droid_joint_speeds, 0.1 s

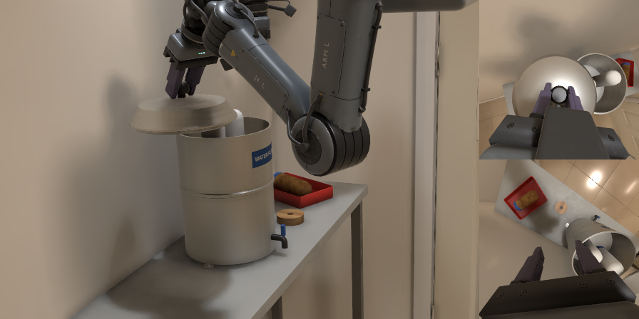R joints 106 55 -116 112 -74 4 104, 444 -303 1091, 0 1 -100, -66 75 0, 62. L joints 4 -3 -26 126 -7 -96 6, 458 31 1103, 51 -25 -82, -44 -90 0, 31. Torso joints 558. Base. Camera -231 1176 1323, 43 -86 -27, -90 -43 -6

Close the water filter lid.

[0.08, 0.20, 0.00, -0.04, -0.10, 0.04, -0.24, 0.34, 0.42, 0.07, -0.64, -0.31, 0.01, 0.03, 0.61, 1.00, 0.000, 0.000, 0.000, 0.00]
